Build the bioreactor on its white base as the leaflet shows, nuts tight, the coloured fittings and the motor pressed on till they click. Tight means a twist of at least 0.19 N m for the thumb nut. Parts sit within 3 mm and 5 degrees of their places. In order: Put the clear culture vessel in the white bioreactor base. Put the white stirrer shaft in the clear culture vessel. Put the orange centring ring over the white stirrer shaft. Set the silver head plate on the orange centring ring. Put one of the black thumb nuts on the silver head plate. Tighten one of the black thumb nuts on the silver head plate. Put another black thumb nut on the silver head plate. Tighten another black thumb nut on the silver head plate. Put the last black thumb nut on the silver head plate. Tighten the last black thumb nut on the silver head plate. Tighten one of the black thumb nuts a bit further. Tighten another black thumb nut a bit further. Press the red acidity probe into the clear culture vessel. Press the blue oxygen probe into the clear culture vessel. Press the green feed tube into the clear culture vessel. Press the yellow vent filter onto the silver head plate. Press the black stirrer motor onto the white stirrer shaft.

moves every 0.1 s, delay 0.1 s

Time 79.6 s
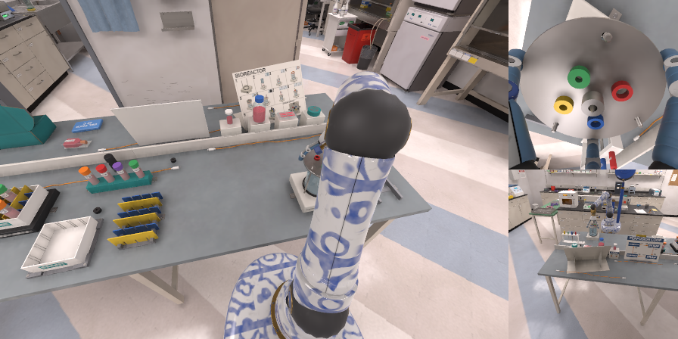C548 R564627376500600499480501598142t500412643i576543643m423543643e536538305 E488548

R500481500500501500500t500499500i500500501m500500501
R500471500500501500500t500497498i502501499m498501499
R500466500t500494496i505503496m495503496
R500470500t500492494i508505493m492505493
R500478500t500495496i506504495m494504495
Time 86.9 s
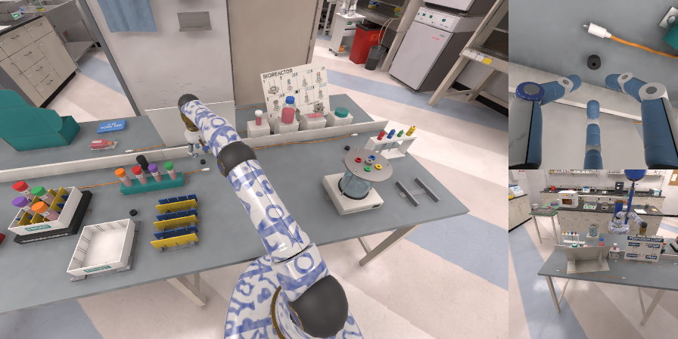C548 R440649418491598518400491496035t500474646i522513646m478513646e490588338 E488548

hold
R500499500
hold
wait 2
R498509501501500497500
R497518501502501495500
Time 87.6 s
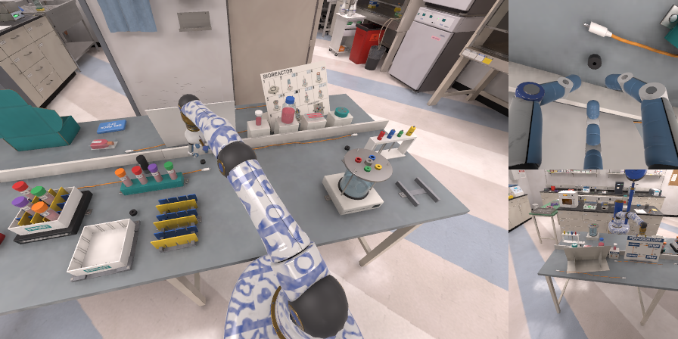C548 R439652418493598519400494496035t500474646i522513646m478513646e489589338 E488548

R497523501
R499520500
R501512500500500499500
hold
R500500500
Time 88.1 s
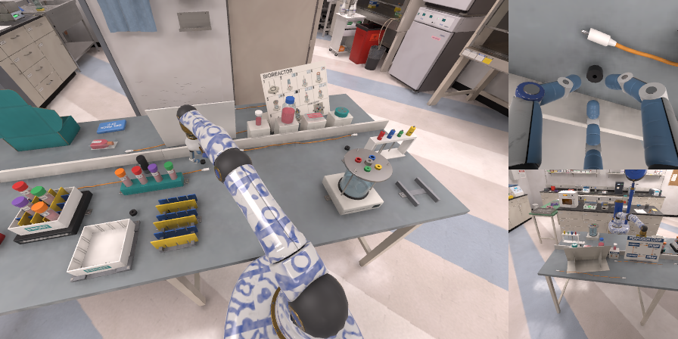C548 R439659418496598520400497497035t500474646i522513646m478513646e487594339 E488548

hold
hold
R500507500
R500514500
R501516500
R501513500
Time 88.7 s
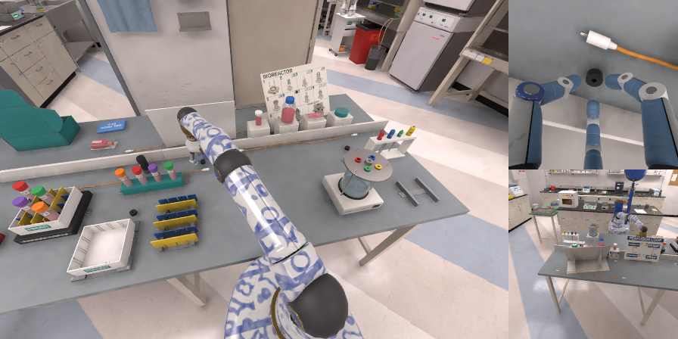C548 R439664418496598520400497497035t500474646i522513646m478513646e487595339 E488548

R500507500
hold
R500500500
hold
Rt500502500i498499500m502499500
R500500500t500507500i493496500m507496500
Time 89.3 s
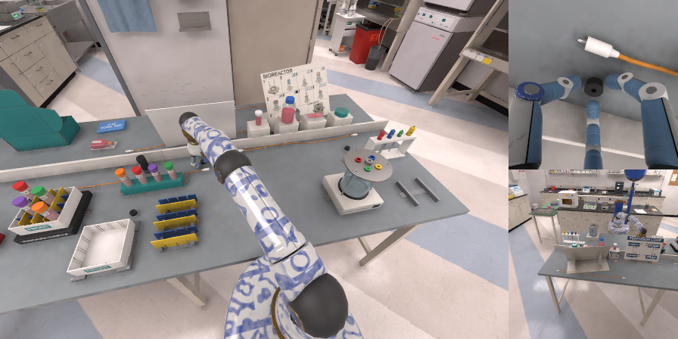C548 R439666419496598520400497497034t500475646i522512646m478512647e487595339 E488548

R500501500t500511500i490494500m510494500
Rt500506501i495497500m505497500
Rt500503498i494497497m506497497
Rt500507495i488493493m511494493
Rt500512493i484491490m516491490
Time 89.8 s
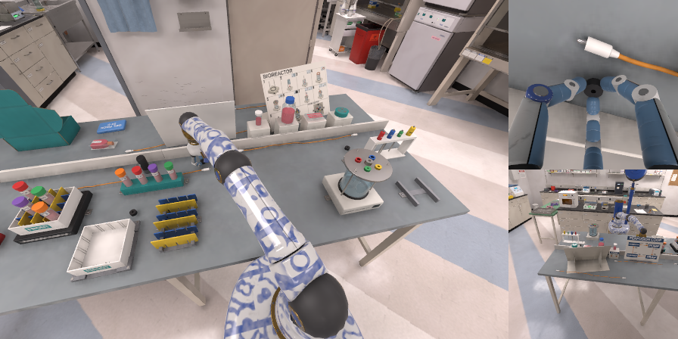C548 R439666419496598520400497497019t500482645i516509646m485508646e487596339 E488548

Rt500511495m514492492
Rm513493493
R500498500
R500489499
R500478499i486491492
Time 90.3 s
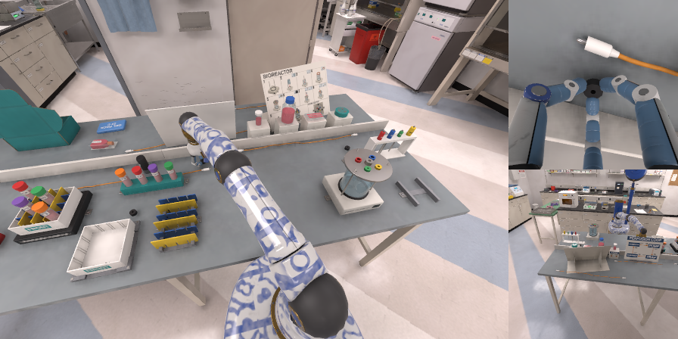C548 R439665418496598520400497497018t500482645i515509646m486507645e487595339 E488548

R500472500501500501500
R501470500
R502462499501500501500
R503456498
R507452496501500500500
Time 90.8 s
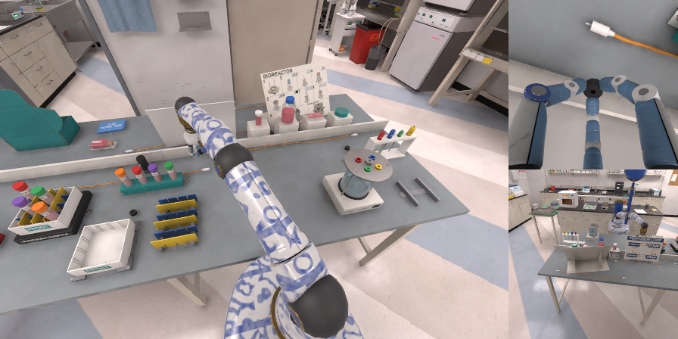C548 R440646418495597522400495497018t500482645i516508646m486507645e489587337 E488548

R512454495
R527465490499500499500
R541479485497500499500
R549487482498498499500
R550490481499496499500m513495494
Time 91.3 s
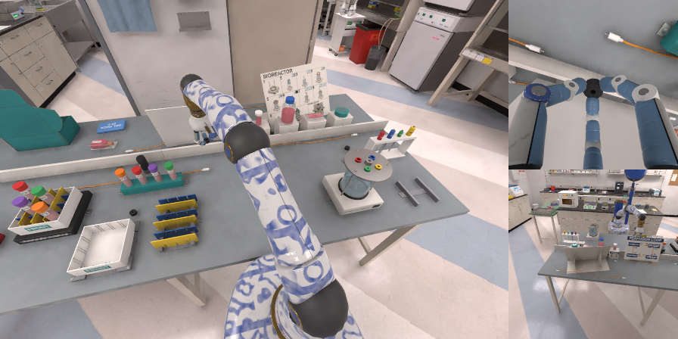C548 R456630412495598521400496495018t500482645i515508646m486507645e501563329 E488548

R549491481499494499500
R550491482498493499500
R550492482498492499500
R549492482498492499500
R549491482498492499500
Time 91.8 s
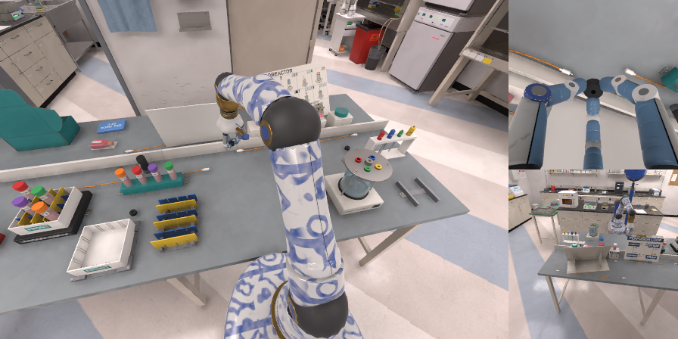C548 R483625402493598519402497482018t500482645i516508646m486508645e518546317 E488548

R549491483498492499500
R550492482499492499500
R550492482499492499500
R549491482498493499500
R549491483498493499500
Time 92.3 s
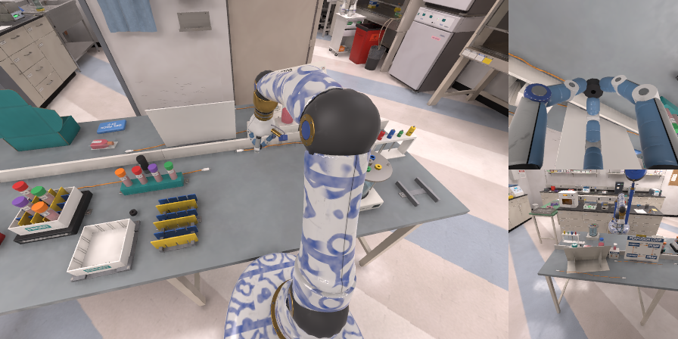C548 R513620391492598517406498467018t500482645i516508646m486508645e530538304 E488548

R549492483499492499500
R549492482499492499500
R549491482498493499500
R550491483498493499500
R550492483499492499500
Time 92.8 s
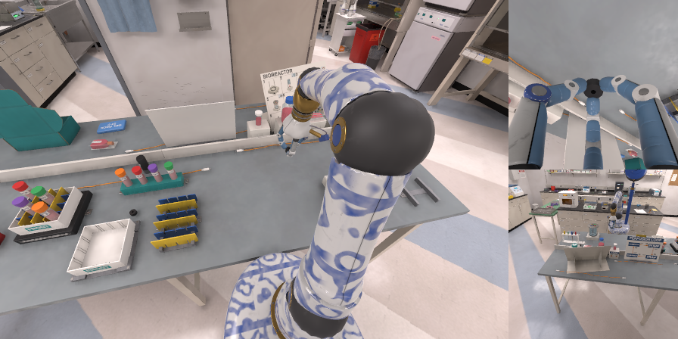C548 R537616382491599514411498455018t500482645i516508646m486508645e536535295 E488548

R549492482499492499500
R549492482498492500500
R549492483498492500500
R550492483499492499500
R549492482499492499500i485490491m512494494
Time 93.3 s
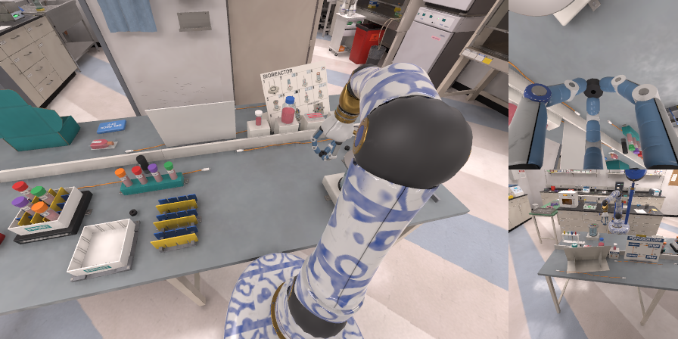C548 R564612373490599511419498442018t500482645i516508646m486508645e541534291 E488548

R549494482499492499500
R547496484499493499500
R536500487499495499500
R523504491499497499500
R511503496
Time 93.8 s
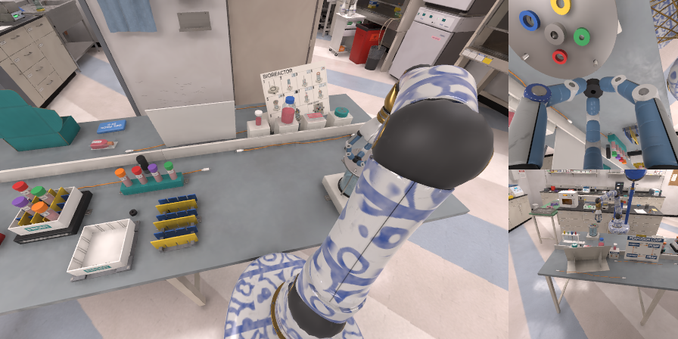C548 R586611364489599508426498433018t500482645i516508646m486508645e547535293 E488548

hold
R500500500
hold
hold
hold
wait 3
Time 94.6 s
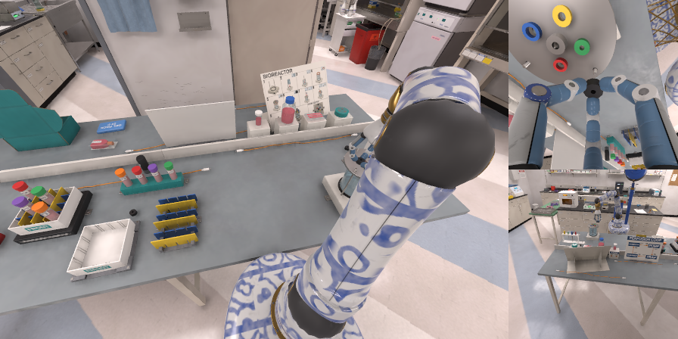C548 R586611364490599508426498433018t500482645i516508646m486508645e547536293 E488548

R499500500
hold
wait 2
R500505500500499500500
R500511500500499499500
R500512500500499499500
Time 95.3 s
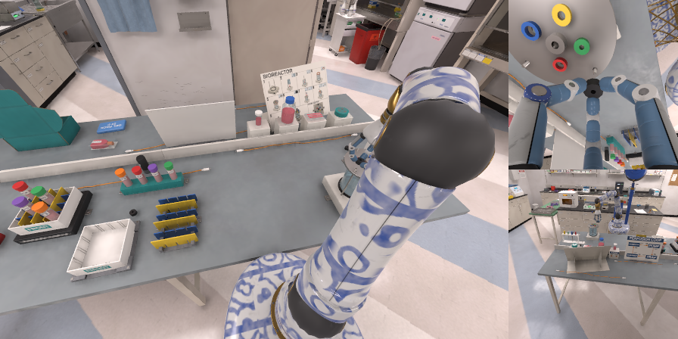C548 R586613364490599508426498432018t500482645i516508646m486508645e547536293 E488548

R500510499
R500505499
hold
hold
R500500500
